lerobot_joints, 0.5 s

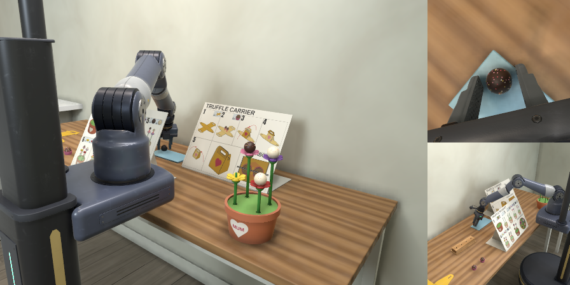R joints -36 79 42 12 39 152, 614 444 29, 22 32 -92, 83 -56 0, 44. Torso joints 575. Base. Camera -422 -689 475, 75 60 -27, 63 -78 2
{"j1.pos": -36.2, "j2.pos": 78.7, "j3.pos": 41.6, "j4.pos": 12.5, "j5.pos": 38.6, "j6.pos": 152.3, "grip.pos": 40, "t1.pos": 574.9, "forward.pos": 0.0, "left.pos": 0.0, "turn_left.pos": 0.0}

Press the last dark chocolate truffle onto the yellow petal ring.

{"j1.pos": -36.2, "j2.pos": 78.7, "j3.pos": 41.5, "j4.pos": 12.4, "j5.pos": 38.7, "j6.pos": 152.3, "grip.pos": 19, "t1.pos": 574.9, "forward.pos": 0.1, "left.pos": -0.2, "turn_left.pos": 0.0}
